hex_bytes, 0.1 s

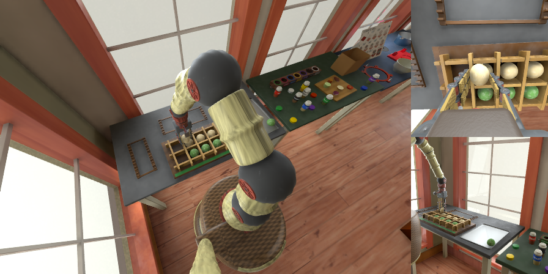R -121 820 466, 0 100 0, 90 -1 43, 51. Base. Camera 1730, 0 87 50, 100 0 0

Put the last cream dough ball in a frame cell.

7D87318048008008009E7800800800
